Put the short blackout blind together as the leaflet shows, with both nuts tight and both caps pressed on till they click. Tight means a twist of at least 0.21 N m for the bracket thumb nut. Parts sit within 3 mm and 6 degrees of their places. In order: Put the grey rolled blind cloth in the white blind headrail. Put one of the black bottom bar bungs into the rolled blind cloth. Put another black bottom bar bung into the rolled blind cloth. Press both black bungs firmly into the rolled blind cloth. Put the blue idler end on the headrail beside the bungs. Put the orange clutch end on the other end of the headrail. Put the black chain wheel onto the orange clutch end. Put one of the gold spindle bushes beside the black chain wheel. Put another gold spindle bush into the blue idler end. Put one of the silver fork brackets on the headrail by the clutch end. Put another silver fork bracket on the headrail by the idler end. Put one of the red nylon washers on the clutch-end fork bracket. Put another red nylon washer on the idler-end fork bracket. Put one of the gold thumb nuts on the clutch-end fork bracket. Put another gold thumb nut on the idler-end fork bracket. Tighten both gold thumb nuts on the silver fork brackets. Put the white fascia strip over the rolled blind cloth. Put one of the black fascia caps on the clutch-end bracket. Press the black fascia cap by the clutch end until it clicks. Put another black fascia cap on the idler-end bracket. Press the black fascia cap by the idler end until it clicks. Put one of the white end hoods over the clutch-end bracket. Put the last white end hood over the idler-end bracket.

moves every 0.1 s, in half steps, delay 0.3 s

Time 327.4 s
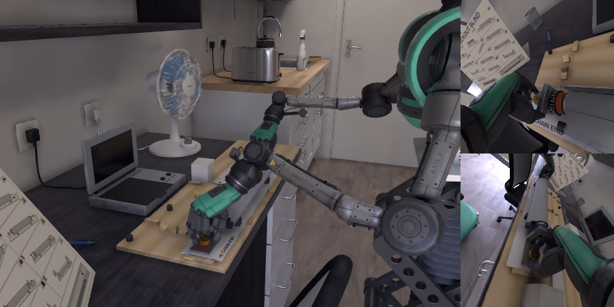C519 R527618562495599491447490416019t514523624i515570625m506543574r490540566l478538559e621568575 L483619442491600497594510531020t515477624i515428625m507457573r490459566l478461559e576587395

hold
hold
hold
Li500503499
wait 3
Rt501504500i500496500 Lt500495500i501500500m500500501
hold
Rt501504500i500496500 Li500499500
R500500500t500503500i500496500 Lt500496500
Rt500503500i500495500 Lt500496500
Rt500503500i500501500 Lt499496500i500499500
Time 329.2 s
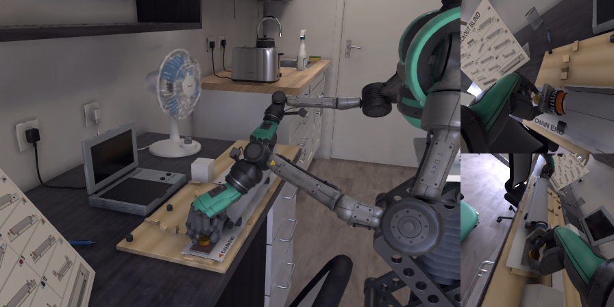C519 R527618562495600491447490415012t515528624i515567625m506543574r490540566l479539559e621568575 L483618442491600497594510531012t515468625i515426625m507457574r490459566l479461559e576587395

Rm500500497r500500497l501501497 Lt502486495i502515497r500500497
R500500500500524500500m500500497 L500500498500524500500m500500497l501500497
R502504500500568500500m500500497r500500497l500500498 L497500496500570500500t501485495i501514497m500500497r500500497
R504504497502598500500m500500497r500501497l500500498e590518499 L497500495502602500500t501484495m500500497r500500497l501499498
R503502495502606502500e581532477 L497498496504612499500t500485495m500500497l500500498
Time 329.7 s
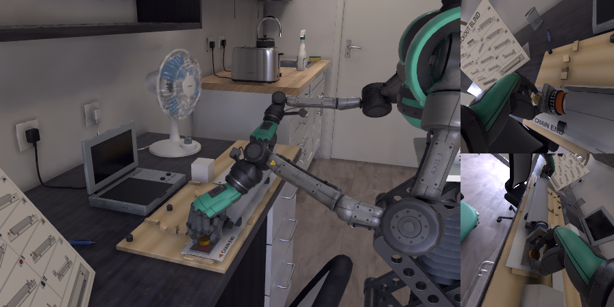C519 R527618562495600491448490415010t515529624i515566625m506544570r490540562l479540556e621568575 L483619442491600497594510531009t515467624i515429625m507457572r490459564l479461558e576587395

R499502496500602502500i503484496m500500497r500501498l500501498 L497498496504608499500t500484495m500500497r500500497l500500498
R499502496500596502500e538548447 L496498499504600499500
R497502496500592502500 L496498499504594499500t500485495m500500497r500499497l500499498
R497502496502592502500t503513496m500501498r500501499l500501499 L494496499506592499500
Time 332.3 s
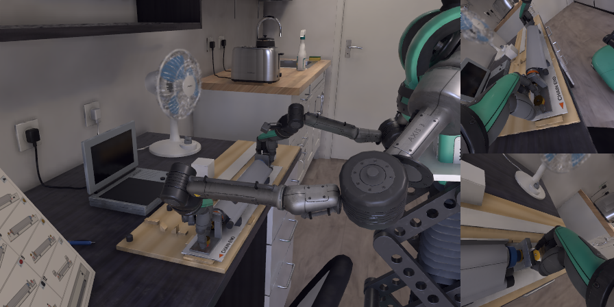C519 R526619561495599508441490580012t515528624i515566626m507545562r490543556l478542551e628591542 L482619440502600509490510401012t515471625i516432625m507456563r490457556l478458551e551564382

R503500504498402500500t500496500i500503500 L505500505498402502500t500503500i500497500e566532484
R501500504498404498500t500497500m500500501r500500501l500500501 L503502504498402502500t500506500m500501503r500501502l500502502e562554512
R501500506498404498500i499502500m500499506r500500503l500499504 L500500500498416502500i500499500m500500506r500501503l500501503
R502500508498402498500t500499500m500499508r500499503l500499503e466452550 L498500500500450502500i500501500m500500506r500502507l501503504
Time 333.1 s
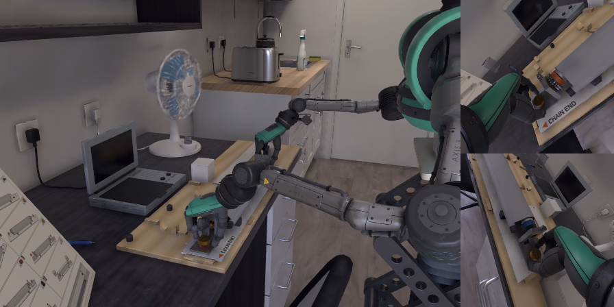C519 R527620562493600496410492456019t515523624i515571626m507543569r490542559l478541554e636571575 L483618441492599506587510452020t515477625i515428625m507456569r490459561l478460554e574573372

Rm500500502r500500502 Lr500500502l500500502
Lr500500502
Rl501500501 Lm500500501l501500501
Ri500501499
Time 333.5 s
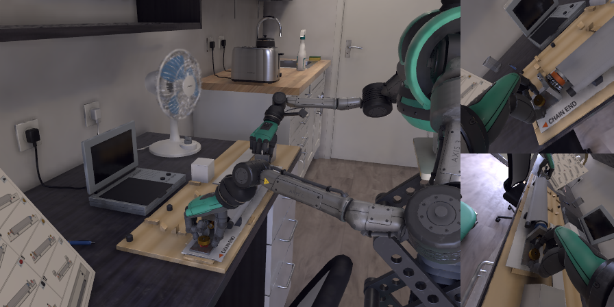C519 R527619562495599491448489415018t515523624i515570626m507543573r490541565l478540558e622568575 L483619441492600505587510452020t515477625i515428625m506456573r490459564l478461558e574573373

Rl500499501
Ri500502500l500499501 Lr500501501
hold
Ri499503500
hold
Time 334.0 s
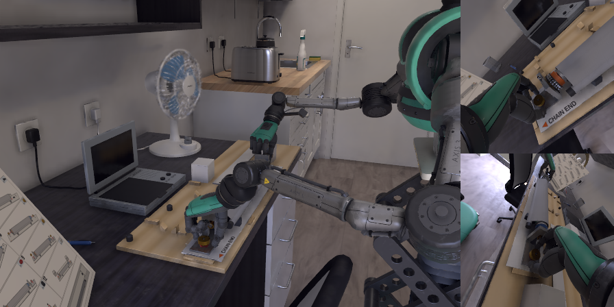C519 R527619562495599490448489415018t515523624i515569625m507543574r490541566l479540559e621568575 L483618441492600505587510452020t515477625i515428625m506457574r490459565l479461559e574573373

Ri499503500
Ri500504500
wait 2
Ri499504501
Rt500502501i499500501 Lt500496500i500502500
Rt500504500i500496500 Lt500494500i500504500
Rt500504500i500493499
Rt500505500i500493500 Lt500495500i500499500
Ri500500501 L500500500t500495500
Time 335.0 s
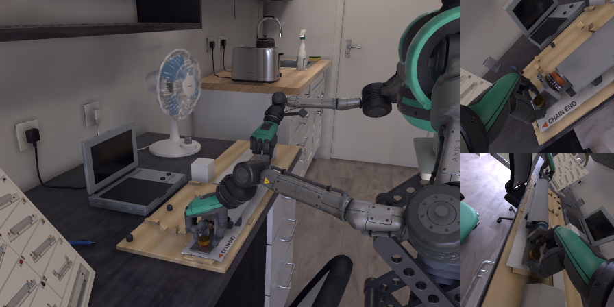C519 R527619562495599490448489415019t515523624i515571626m507543574r490541566l479539560e621568575 L483618441492600505587510452019t515477625i515428625m506457574r490460566l479461559e574573373

R500500502t500502499i500498499
Rt501507498i502491497m500500498r500500498l500501498 Lt500499500
Rt501513496i502485495m500500497r500500497l501500497 Lt501494498i501506499m500500499r500499499
Rt501514496i503484495m500500497l501500497 Lt501490497i501511498m500500497r500500497l500500497
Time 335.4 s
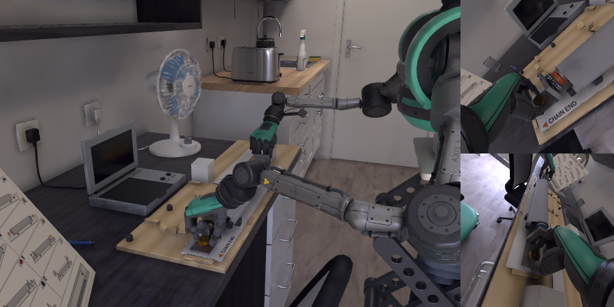C519 R527619562495599490448489415013t515527625i515567626m507543574r490541566l479539560e621568575 L483618441492600505587510452013t515470625i515429625m506456574r490460566l479461559e574573373

Rm500500497r500500497l501501497 Lt500494498i500506499
R500500500500506500500m500500497r500500497l501500498 L500500500500508500500t500494498m500500497r500500497
R500500500502532500500m500500497l500500498 L500500500500540500500i500505499m500500497r500500497l501499498
R502500500502560500500m500500497r499500497l500500498 L500498500500574500500m500500497r500500497l501499498
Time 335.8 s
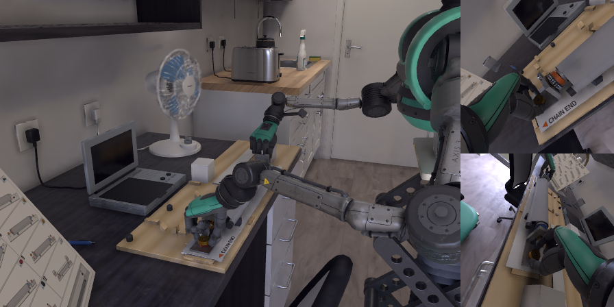C519 R527619562495599491448490415010t515529624i515565625m507543572r490541563l479539557e621568575 L483619441492600505587510452010t515468624i516431625m506456572r490460564l479460558e574573373

R502500500502574500500 L497498496502590500500t501492498i501506499m500500497r500500497l500499498e451458490
R500500500502578502500t503513497m500500497r500501497l500501498 L495496497504594499500t500491498i501507499m500500497r500500497l500500498
R500500500502580502500 L496496499506596499500t498490497i501509498m500500497l500500498
R500500498500586502500i501485496m500500497r500501498l500501498 L496496501506606499500t498489497i501510498m500500497r500499498l500499498
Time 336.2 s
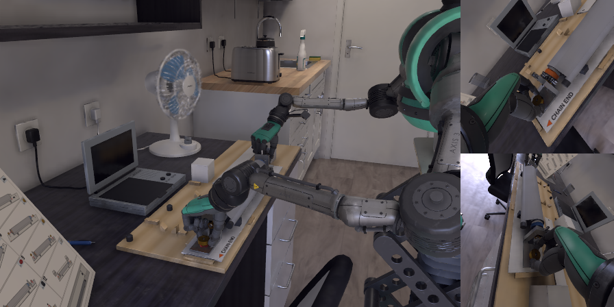C519 R527619562494600493426491433010t514529623i516565625m507544568r490540560l479540554e627569576 L484619441494600506566509426010t516468624i515431625m506456569r490460561l479460555e569567369

R499500496500586502500 L496494503506608499500t498487496i502511497m500500497r500499498l500499498
R500498498500558502500 L497492505504574501500t498486496i502512497m500499498
R500498500500526502500t505514496m500501499r500501499l500501499 L499494504502532500500t498486495r500499499
Lm500499499
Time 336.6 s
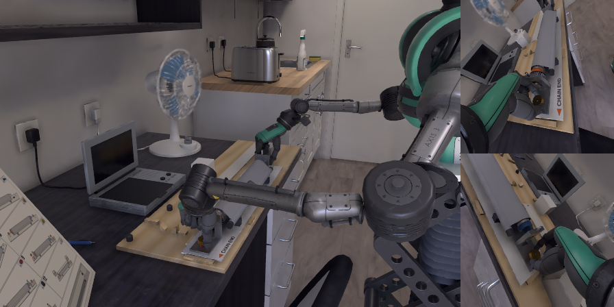C519 R527619562491600499402491484010t513529624i516565625m507544565r490541557l479541552e638571575 L483619440501600510503510401009t517468624i515432625m506456565r490460558l478459552e558565376

Lt496485495r500499499
Lr499499499
Lr499499499
hold
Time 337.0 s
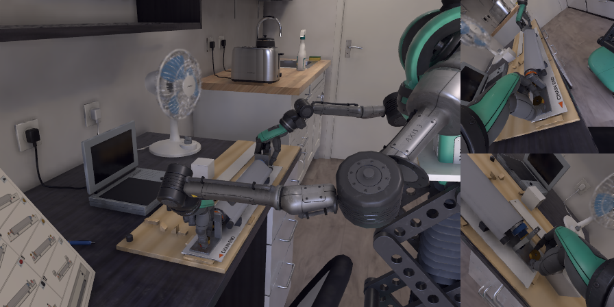C519 R527619562490600501401490503011t513529624i516564625m507544563r490542556l478542551e640575571 L483619440503599510480510402009t518468624i516433625m506455563r490459557l478459551e550564384

hold
Rt506514496i502487496r499501500
hold
R502500500
hold
Lt495486495r500499500
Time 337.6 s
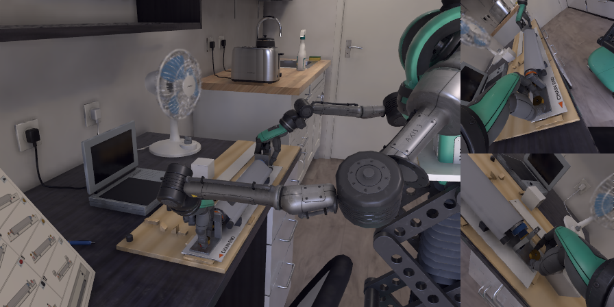C519 R527619562491600501400491503011t514529624i516564625m507544563r490542556l478542551e640575571 L483619440503599510480510402009t517468624i516433625m506455563r490458556l478458551e550564384

hold
hold
hold
hold
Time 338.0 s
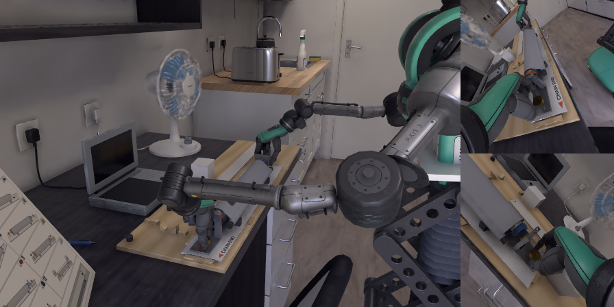C519 R527619562491600501400491503011t514529624i516565625m507544563r490543556l478542551e640575571 L483619440503599510480510402009t517468624i516434625m506455563r490458556l478458551e550564384

R500500500
Rt506514496
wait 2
R500500500499494496500t503507498i500493498 L499494504500494502500t498492498i501505499
R500498500501486494500t499500500i500500501 L499494504500482502500t500499500i500500501
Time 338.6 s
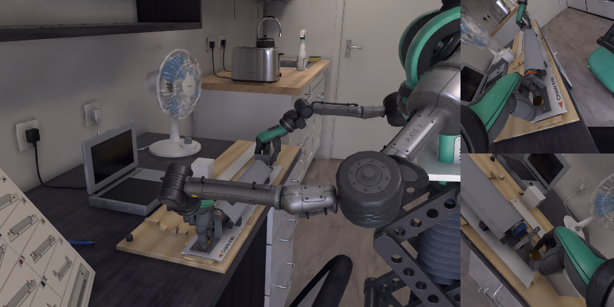C519 R527619562491600501400491503011t514529624i516565625m507544563r490543556l478542551e640575571 L483619440503599510480510402010t516469624i516434625m506455563r490457556l478458551e550564384

R500492502501476487500t500499500i500501500 L499488504496450501500t500501500i500499500
R498484502501468484500t500499500i501501500 L499482504492418500500t500501500i500498500
R498480502499476486500t500498500i500501499 L501480504492402500500t500501499i500498499
R500480500t500497500i500502500 L503482504494402499500t500502500i500497500e556496447
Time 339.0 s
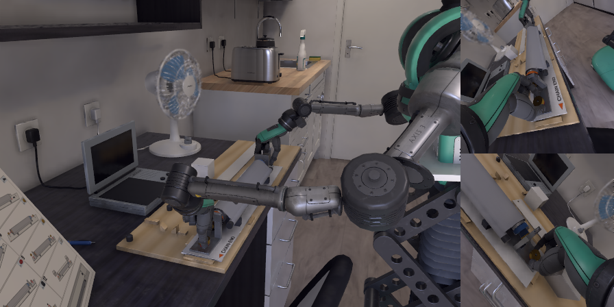C519 R527619562494600500400494496013t514528624i515566626m507544563r490543556l478542551e639574572 L483619440502600510489510401012t517470625i516433625m506455563r490457556l478458551e552565383

R502484500t500496500i500503500m500499503r500499502l500499501 L505486505496400499500t499506500m500501505r500502504l500501503e558532486
R500486500i500503500m500500506r500500504l501497503 L503490504494398499500i499499500m500502507r500501503e553556517
Rt501498500m500499507r500499504l500499504 L500494502493394497500t499504500m500502508r500503504l501503504e539562539
Ri499501500m499500506r501497504l500499503 L498498502495394495500i499499500m500500506r500501505l501501504
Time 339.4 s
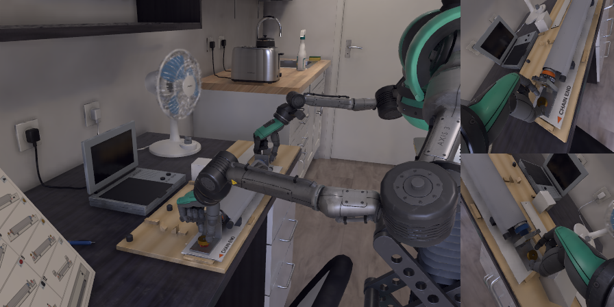C519 R527615562501600500402501482016t514525624i516568626m507544563r490543556l478542551e634570576 L483615441498600504553505415015t516472624i516430625m506455563r490457556l478459551e563563370

Rm499500505r500497504l501499506 L500502502497394495500m500500502l501501504
Rr500498504 L500500502497400495500m500500502r500500504
Rm500500502r500500502 L500500502497432496500m500500502l500500502
Rr500500502 Lt500501500r500500502
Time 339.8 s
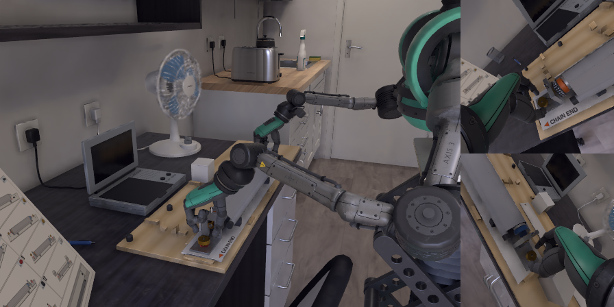C519 R527614562501600500402501483019t515523624i515571625m506543571r490540561l478540555e634570576 L483613441499600501596502472019t515477624i515429625m506457572r490460562l479461557e571575377

Rm500500501r500501501 L502502500498494498500
Rr500501501 L502502500498498498500m500499501
Rr500501501
hold
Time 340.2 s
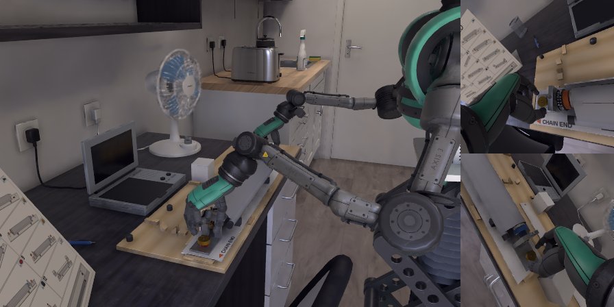C519 R527614562501600500402501483019t515523624i515571626m506543574r490539565l479539559e634570576 L483613441500600501599500511020t515477624i515428625m506457573r490460566l478461559e571582388

hold
R500484500
R500470500
R500462502
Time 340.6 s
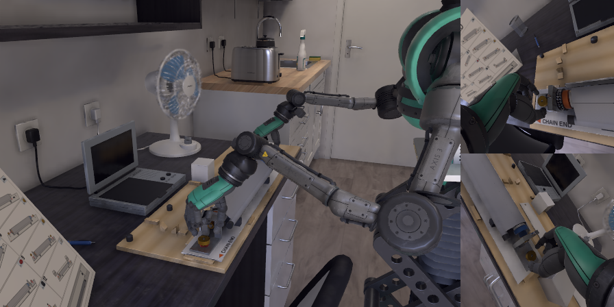C519 R527614562501600500402501483019t515523624i515571626m506543574r490540566l479539559e634570576 L483613441500600500599500512020t515478624i515428625m506457574r490460566l478461559e570582388

R500466500
R500476500
hold
hold
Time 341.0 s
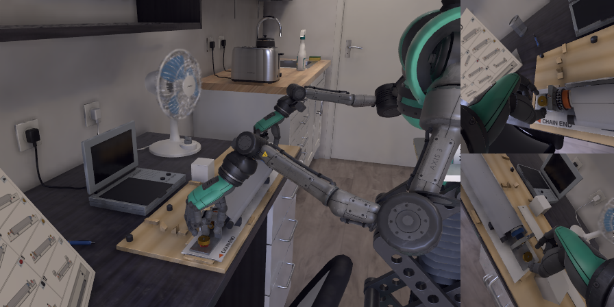C519 R527609562501600500402501483019t515523624i515571626m506543574r490540566l479539559e633569577 L483614441500600500599500512021t515478624i515428625m506457574r490460566l478461559e570582389

hold
L500498500t500501500i500499501m500500501
Lt500508501i501490502m499499511
Lt500520502i503479502m498489532
Lt500529500i506473500m499461547
Lt500526497i506478497m500440537
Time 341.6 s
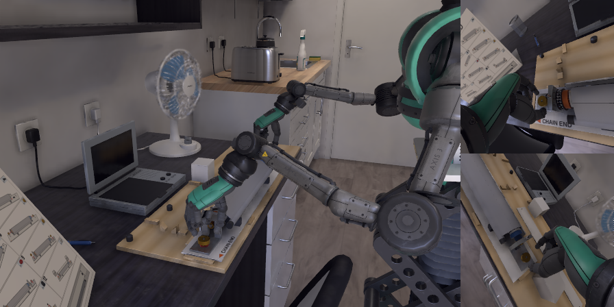C519 R527607562501600500402501483019t515523624i515571626m506543574r490540566l479539559e633568578 L483613441500600500599500512022t515478624i515427626m506457575r490460566l478461559e570582389

Li506487497m502450518
Lm502472502
hold
hold
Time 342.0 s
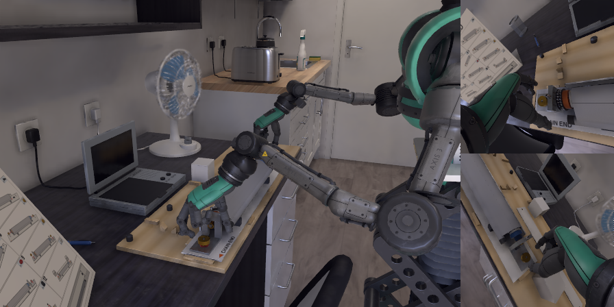C519 R527607562501600500402501483019t515523624i515571626m506543574r490540566l479539559e633568578 L483613442500600500599500512090t515508624i521398625m505410625r490460566l478461559e570582389

hold
Rt500499500i500501500
Rt500492502i501509502m500501510
Rt500480502i503521502m499508530
Rt500471500i505525500m498535547
Rt500474497i505523497m500553539
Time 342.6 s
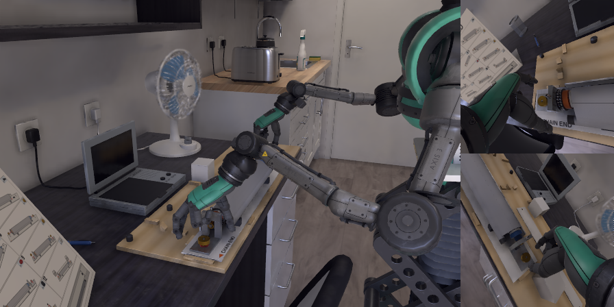C519 R527607562501600500402501483019t515523624i515571626m506543574r490540566l479539559e633568578 L483613441500600500599500512096t515512623i524395624m506394625r490460566l478461559e570582389

Rt500484497i506515497m501551520
Rt500493498m502532503
Rm501514499
hold
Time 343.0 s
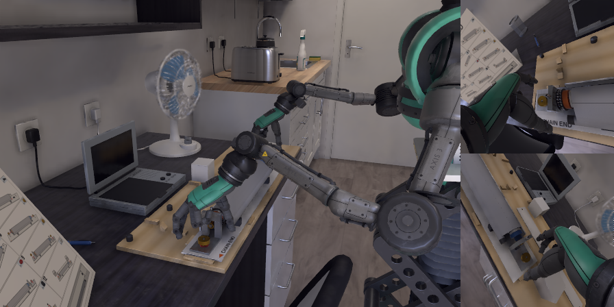C519 R527607562501600500402501483076t515495625i520598626m505574622r490540566l479539559e633568578 L483613441500600500599500512096t515512623i524395624m506394625r490460566l478461559e570582389

Rm500502500
R500502500500498500500t500508501i500496500m500495500 Lt500490502i500508501m500505500
R500510500500496500500t500514501i500490500m500489500 L500502500t500484501i500514501m500510500
R500520500500492500500t500515501i500490500m500488500 L500504500500498500500t500484501i500514501m500512500
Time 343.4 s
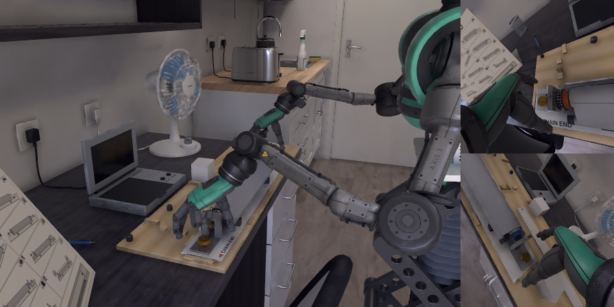C519 R527607562501600500402501483096t515488623i524604625m506606625r490540566l479539559e633568578 L483613441500600500599500512096t515512623i524395624m506394625r490460566l478461559e570582389

R502532500500488500500t500512500i500493499m500488500 L500506500500496500500t500488500i500512500m500512500
R502538500498484500500t500512500i500492499m500488500 L500506500500494500500t500488500i500512500m500512500
R502542502498484500500t500514500i500489500m500488500 L500506500500494500500t500486500i500511500m500512500
R502538502498484500500t500513500i500488500m500488500 L500506500500494500500t500487500i500512500m500512500
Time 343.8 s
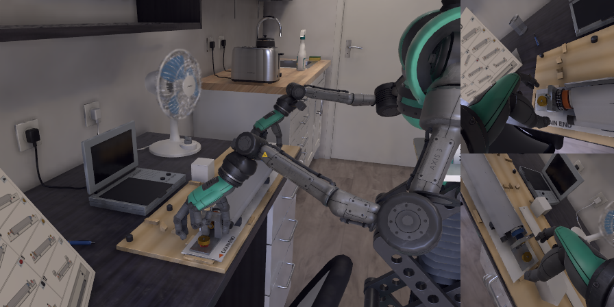C519 R527610562501600500402501479076t515502624i523593626m506594625r490540566l479539559e633568577 L483614442500600500599500513074t515496624i524409625m506405625r490460566l478461559e570582389

R502530502500488500500t500510500i500488500m500488500 L502506500500494500500i500505500m500512500
R502520500500492500500t500502500i501489500m500495500 L502506500500494500500t500498500i500505500m500510500
R501510496t500502500i501495500m500495500 L500506500500494500500t500498500i500504500m500505500
Ri500499500m500498500 L500506500500492500500i500503500m500501500
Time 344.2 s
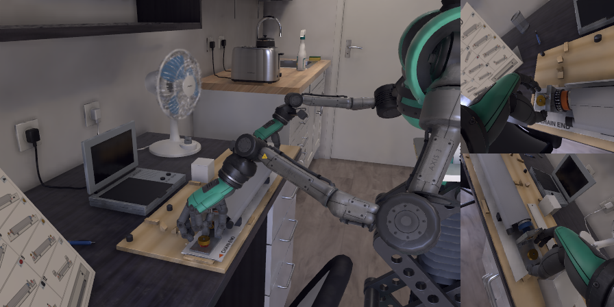C519 R527618562501600499405501468047t515518624i523581625m506579625r490540566l479539559e633569576 L483615442500600500599500517044t515481624i524424626m506420625r490460566l478461559e571583390

R500500498t501516497i499494499m500491498r500500498l500501499 L500506500500492500500t501484497i499509498m500506498r500500498l501500499
Rt503531490i499485496m500484495r500500497l500500497 L500506498498494500500t500499500i500501500m500501500r500500501l501500500
Rt500498500i501500500m500500501r500500501l500500501 L500506498500494500500i500499500r500500501
Rt499490502i501505501m500505502r500500502 L502508500500494500500i500496501r500500501l500500501
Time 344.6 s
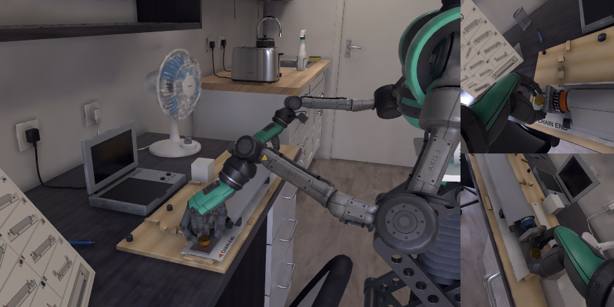C519 R527620562501600499406501466037t515521624i523572625m506573625r490540566l479539559e633570576 L483617442501600500598499522036t515478624i524428625m506427625r490460566l478461559e571583391

Rt499488502i501506501m500506502l500500502 L502508500500494500500i500498500
Rt500494501i500505501 L500506500500494500500
Rt500499500m500501500 L500504500t500501500
L500502500500498500500
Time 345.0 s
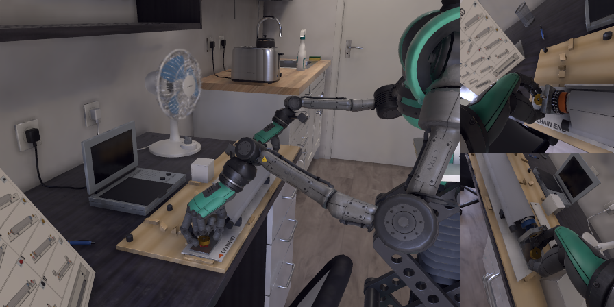C519 R527620562501600499406501466031t515524624i524570625m506571625r490540566l479539560e633570576 L483618442500600500597500526034t515477624i523428625m506428625r490460566l479461559e571584392

Ri501502500m500499500 L500502500
Rt500501500
hold
hold
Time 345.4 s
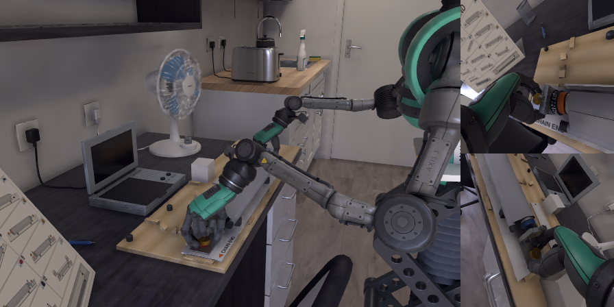C519 R527620562501600499406501466037t515521624i523573626m506572626r490540566l479539560e633570576 L483619442500600500596500529035t515478624i523428625m506428625r490460566l479461560e571584393

Ri500501500
hold
hold
Ri501500500
hold
hold
L497498496
R499498496500498500500 L497498495
L497498495500500502500
Ri500501500
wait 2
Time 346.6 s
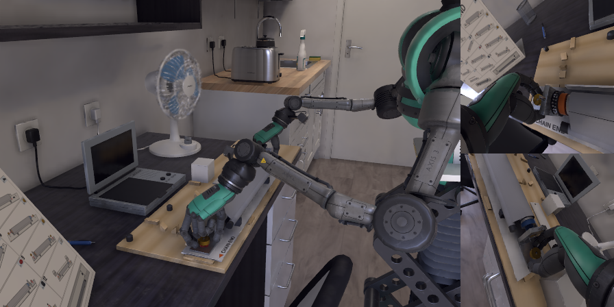C519 R527620562501600499406501466035t515522624i524572626m506572626r490540566l479539560e633570576 L483619441500600500596500528035t515478624i523428625m506428625r490460566l479461560e571584393

Rt500505500i500495500m500494500 Lt500494500i500505500m500505500
Rt500511500 Lt500490500i500510500m500511500
Ri500494500m500494500 Lt500494499i500502500m500503499
Rt500504500i500494500m500494500 Lt502480493i499509497m500509496r500500497l500500498
Rt500501499i500499499m500498499 Lt504466484i498517494m499516492l501500497
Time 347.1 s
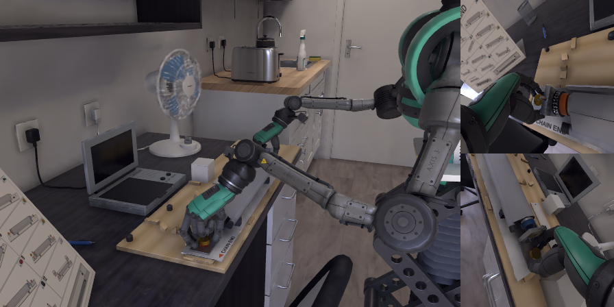C519 R527620562501600499406501465033t515523624i523571626m506571626r490540566l479539560e633570576 L482619441500600500596500528034t515477624i523429625m506429625r490460566l479461560e571584393

Rt502519493i499491497m499490495r500500498l500500498 Lt506457476i497523491m499522489r500500497
Rt504536484i498484494m499483491r500500497l501500497 Lt505459477m499521490r500500497l501499497
Rt506545475i497477491m499477488 Lt505458477i496524491m499522490r500500497
Rt505545475m499477488r500500497l501501497 Lr500500497l500500498
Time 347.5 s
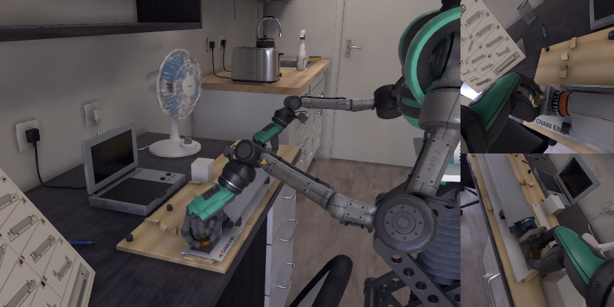C519 R527619562501600499406500465022t515528625i524565626m506566626r490540566l479539560e632570576 L483619441500600500596500528019t516468623i524434625m506435624r490460564l479461558e571584393

Ri496477491m498476488r500500497 Lt506458476i496524490m501520490r500500497l500500498
R500498500i495479491l501500498 Lt506459477i496524490m503516492l500500498
Rt505540479i496482493m496479490r500500497l500500498 Lt505461479i497523491m502515493r500499497l500499498
Rt505535483i497485494m495481491l500500498 Lt503463481i497521492m500514494l500499498
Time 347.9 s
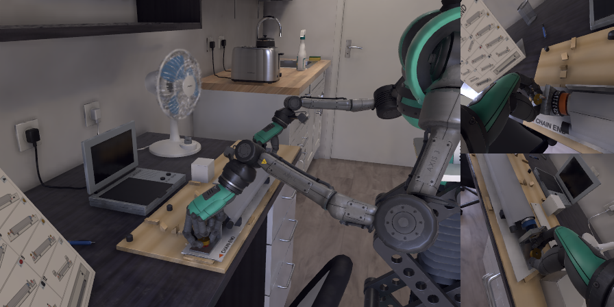C519 R527620562501600499406501465017t516532624i525563625m509565625r490540563l479539557e632570576 L483619441500600500596500528016t515467623i524435625m502439623r490460561l479460555e572584393

R500498502500512500500t505528488i498489496m496485493r500501497l500500498 L498498502500512500500t502466484i497520493m501512495
R498498502500534500500t504523491i498492497m498487495r500501497l500501498 L498498502500534500500t502468485i496518493r500499499l500499499
R498498502502552500500t504523492 L498498502502552500500t501470486i496517494m501511495l500499499
R498498502502560500500r499501498l500501499 L498498502502560500500t501471487m501510495r500499499
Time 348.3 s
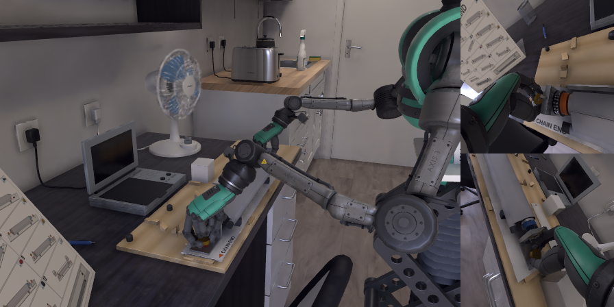C519 R527620562501600499406501465017t514531624i524562625m508565625r490540559l479540554e632570576 L483619441500600500596500529016t516468623i525435625m504439624r490459558l478459552e572584393

R498498502500548502500 L498498502502548500500i497517494r499499499
R498498502500524502500t503520493i498492498m499488495r500501499l500501499 Lt501470487i497518494m501511495r499499499
Rt504524491i498490497m498486494r500502499 L499498504500508500500t501468485i497519493
Rt505529488i498488496m498483493
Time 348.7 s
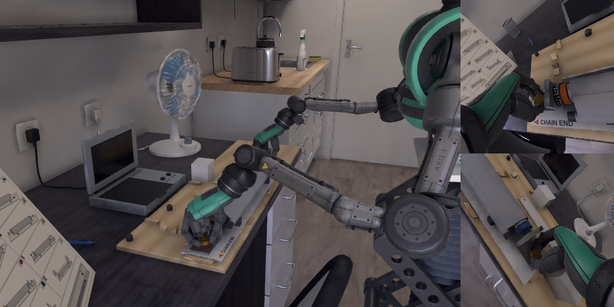C519 R527620562501600499400501495018t515531624i524563625m507566625r490541557l479541552e635573573 L483619441500600500600500498017t516468623i524434625m504438624r490458556l478458551e572581385

Rt506533485i497486494m499481491
Lt501466484i497520493m501512495r500499500
Rt506534485i497485495m499481492
Rt505535484i498484495m498480491
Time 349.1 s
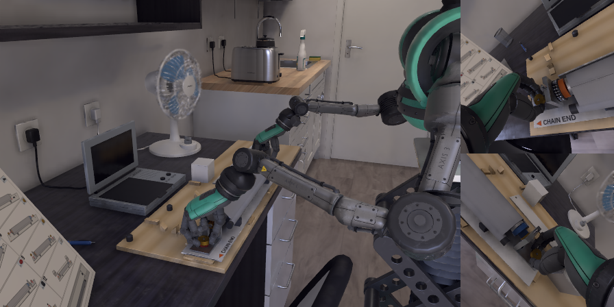C519 R527620562500600499400501506018t515531624i524563625m506565625r490543556l478542551e635574572 L483619440500600500599500487017t516468623i524434625m505438624r490458556l478458551e572579383

hold
R499498504500514500500t504533486i497486495m500482492 L499498504502514500500t500467485
R501498504500536498500t504529488i497488496m500483493 L499498504502536500500
R501498504502552498500t503527490i497489496m500485494 L501498504502552500500
